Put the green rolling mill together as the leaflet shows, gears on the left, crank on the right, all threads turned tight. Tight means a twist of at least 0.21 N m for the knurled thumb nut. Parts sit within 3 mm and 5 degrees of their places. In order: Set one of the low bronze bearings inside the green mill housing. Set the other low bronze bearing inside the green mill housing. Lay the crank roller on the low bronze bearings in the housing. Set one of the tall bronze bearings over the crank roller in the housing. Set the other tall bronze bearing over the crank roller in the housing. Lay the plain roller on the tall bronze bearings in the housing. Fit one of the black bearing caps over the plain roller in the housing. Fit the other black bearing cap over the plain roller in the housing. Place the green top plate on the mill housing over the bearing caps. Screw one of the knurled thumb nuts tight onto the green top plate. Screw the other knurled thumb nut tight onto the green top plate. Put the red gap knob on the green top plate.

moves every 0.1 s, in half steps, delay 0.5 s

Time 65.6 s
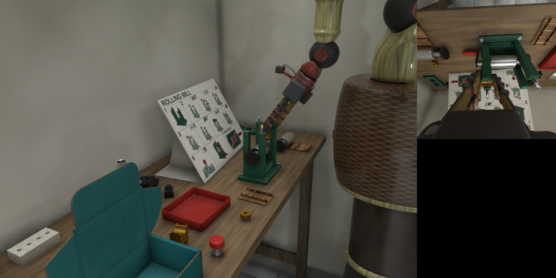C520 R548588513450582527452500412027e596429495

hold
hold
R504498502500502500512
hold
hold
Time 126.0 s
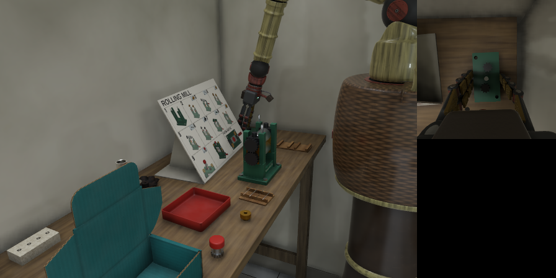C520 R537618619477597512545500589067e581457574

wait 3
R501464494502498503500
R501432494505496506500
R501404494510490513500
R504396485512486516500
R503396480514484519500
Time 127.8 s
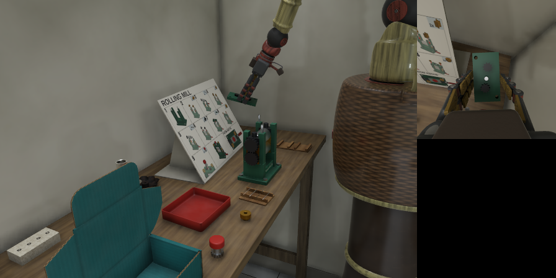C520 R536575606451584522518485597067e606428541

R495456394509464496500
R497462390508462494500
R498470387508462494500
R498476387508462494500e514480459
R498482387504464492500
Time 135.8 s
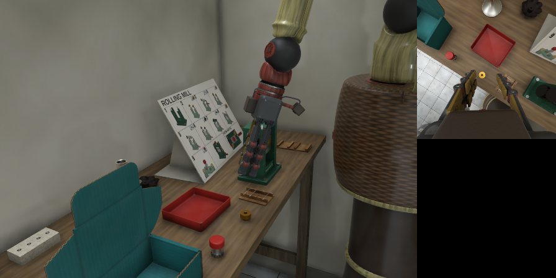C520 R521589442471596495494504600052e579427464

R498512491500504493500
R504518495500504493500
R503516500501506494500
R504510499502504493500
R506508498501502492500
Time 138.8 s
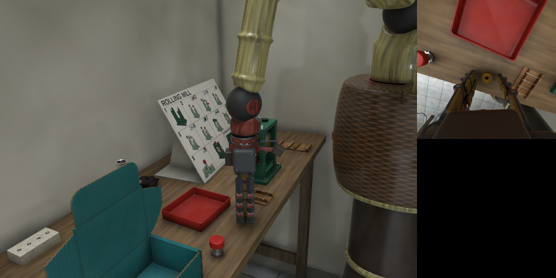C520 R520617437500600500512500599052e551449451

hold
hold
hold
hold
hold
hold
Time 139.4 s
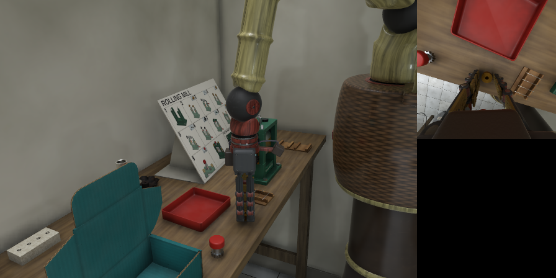C520 R520617436500600500512500599028e551449451

hold
hold
hold
R504494502
hold
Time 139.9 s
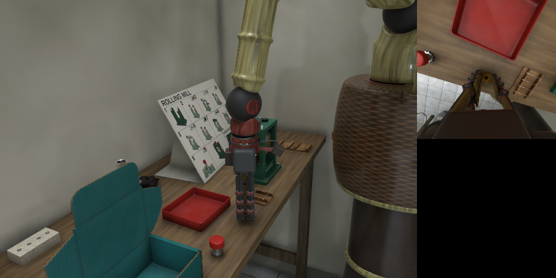C520 R520617436500600500512500599026e551449451

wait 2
R503464500500492500500
R504432502500482500500
R505410506498462501500
R508410514500444500500
R509416518500436500500
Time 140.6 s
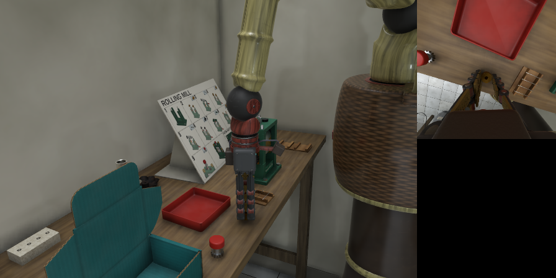C520 R520617437500600500512500599026e551449451

R508428521499434498500
R511438524499434498500
R512442526502434499500
R514446529500434500500
R516448531500432500500
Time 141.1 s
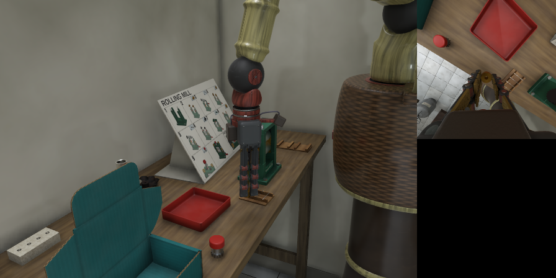C520 R521597439499600500474500596026e560432457

R517452532500432500500
R517454532501434502500
R516458535500434500500
R518460537500432500500
R519462538500432500500
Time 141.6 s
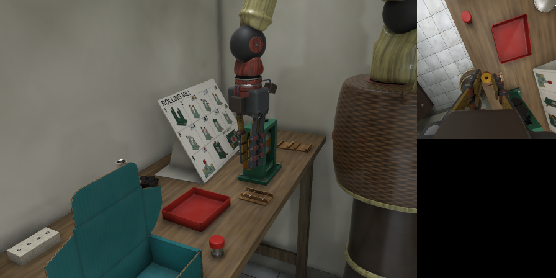C520 R524582446500600499423501563026e569420465

R519462538500434500500
R520464540502434499500
R521466542502434499500
R524468545500434500500
R522470549498434501500
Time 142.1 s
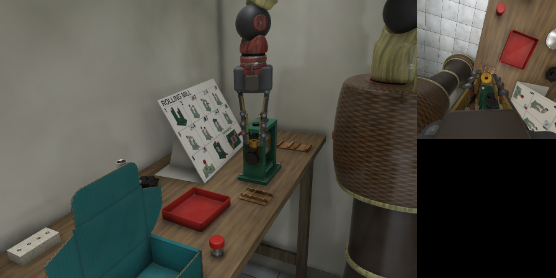C520 R528572456500600499400500507026e577411473

R524470552500432500500
R525472554501432502500
R527476560501434502500
R530482563500436500500
R528492561502444499500
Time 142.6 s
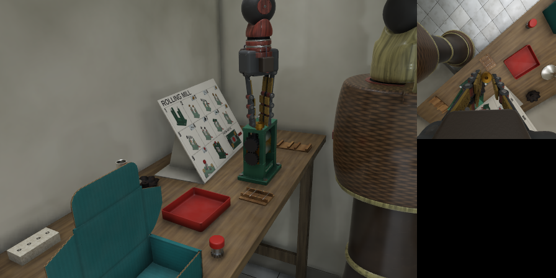C520 R533564467500600499414499448026e585405481

R526506555502454499500
R518522537500468500500
R510528517501480502500
R504518505
R504504499
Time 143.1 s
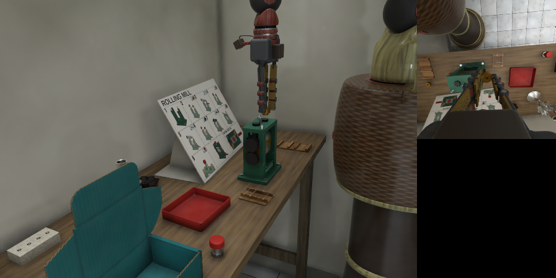C520 R540559483500600499457499410026e593400490

R506498501500500500500
hold
hold
R489498506
R476502508
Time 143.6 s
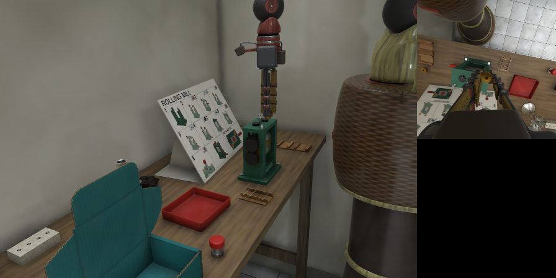C520 R542565488500600500473500404026e589402491

R476510508
R486514505
R498512504
R504508502
R506506501
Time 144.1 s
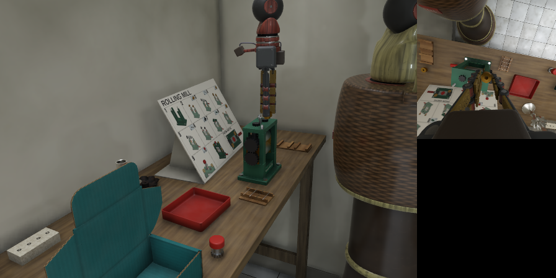C520 R539565489500600500473500404026e587403492

R503506500
R501508502
R503508500
R503504500
hold
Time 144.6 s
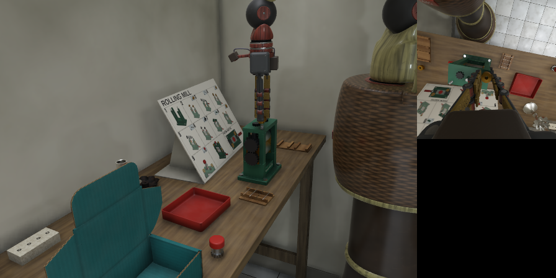C520 R538569490500600500473500404026e583405492

hold
hold
R501498502
R501502502501508502500
R501502502501548502500
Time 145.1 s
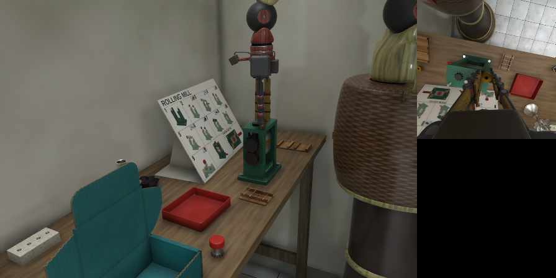C520 R538571490500600500473500404026e581407492

R501498502500590500500
R500496503500612500500
R500496503500618500500
R500496503502618499500
R500496503502618499500
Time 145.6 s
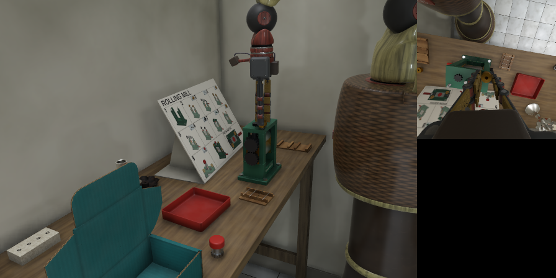C520 R538572489500600500460500408026e580407492

R500496503502618499500
R498496501502618499500
R498494501502618499500
R498494501500618500500
R498494501500618500500
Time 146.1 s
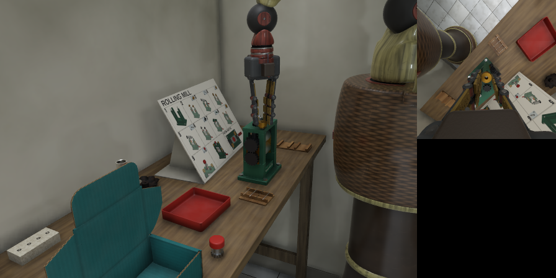C520 R538572490500600499401500489026e580407492

R498494501501618502500
R498494501501618502500
R497494502501618502500
R497494502501618502500
R497494502501620502500
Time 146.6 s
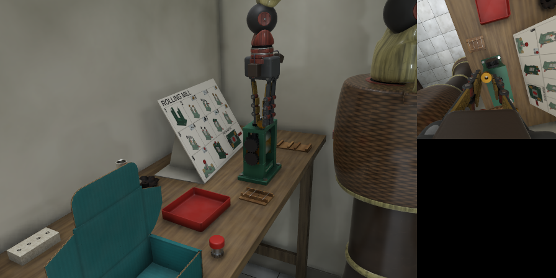C520 R538572490501600500443501582026e580407492

R497494502503620500500
R497494502503618500500
R498494504503618500500
R498494504501618502500
R498494504501618502500
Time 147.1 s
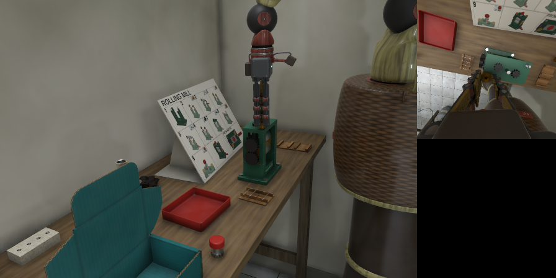C520 R538572489500600499545501589026e580408492

R498494504503618500500
R498494504503618500500
R498494504503618500500
R498494504500618500500
R498494504500612500513
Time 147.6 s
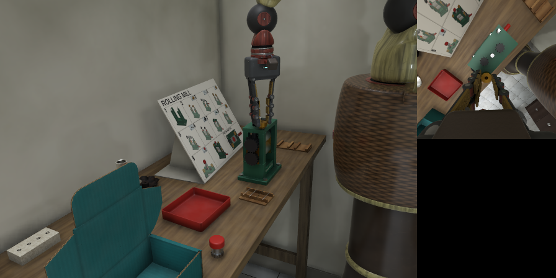C520 R538572489500600499600500503026e581408492

R498494504503584500500
R500494503503552500500
R500494503501524502500
R502496503500508500500
hold
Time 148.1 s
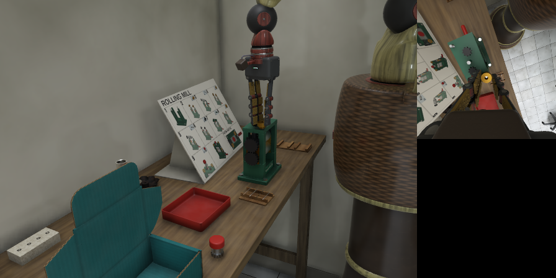C520 R538572489500600499551499414026e581408492

hold
hold
hold
hold
R503496500500450500500
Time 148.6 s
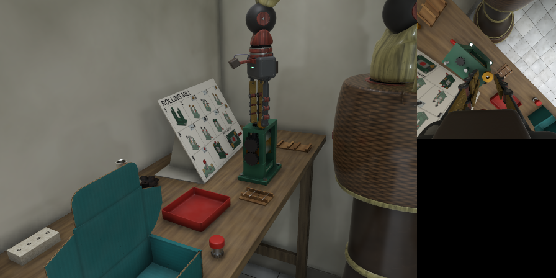C520 R537572490500600500530499404039e581408492

R503496500498402501500
R503496500498382501500e492500499
R503496500498382501500
R503498500498380501500
R504498502500380500500
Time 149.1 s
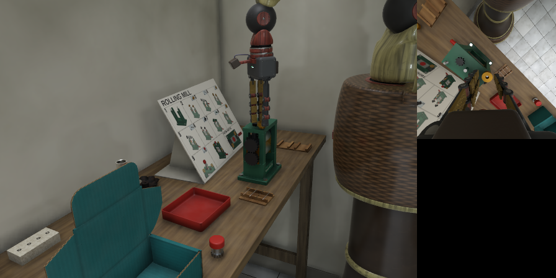C520 R537572490500600500542500409039e581408492

R504496502500380500500
R503496500498380501500
R503496500498380501500
R501496502498380501500
R503498500498380501500
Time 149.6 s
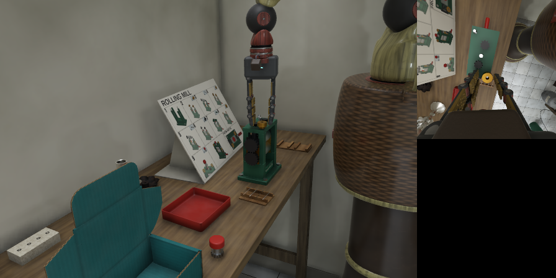C520 R537572490500600500600500496039e581407492

R503498500500380500500
R504498502500380500500
R503496500498380501500
R503496500498382501500
R503496500500382503500
